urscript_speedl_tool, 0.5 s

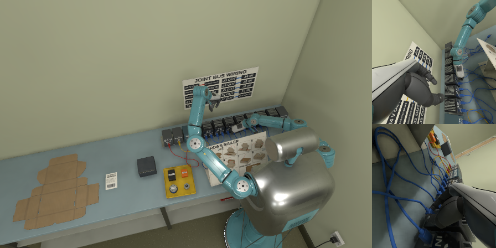R 297 1445 1073, -11 94 32, -98 -4 -21, 3, tips 16 33 124, 17 57 125, 7 45 63. L 121 1054 978, 0 100 0, -71 -1 -70, 16, tips 15 -25 124, 15 -69 125, 7 -44 74. Base. Camera 1492, -4 78 63, 100 5 0

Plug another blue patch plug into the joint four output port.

speedl(in_tool([-0.022, -0.006, 0.006, 0.01, -0.03, 0.01]), a=5) # right
rq_move(255) # right
set_thumb([0.001, 0.007, -0.005]) # right
set_index([0.001, -0.006, -0.007]) # right
set_middle([0.000, 0.000, 0.000]) # right
speedl(in_tool([0.000, 0.000, 0.000, 0.00, 0.00, 0.00]), a=5) # left
rq_move(211) # left
set_thumb([0.000, 0.000, 0.000]) # left
set_index([0.000, 0.000, 0.000]) # left
set_middle([0.000, 0.000, 0.000]) # left
set_base([0.000, 0.000, 0.000])
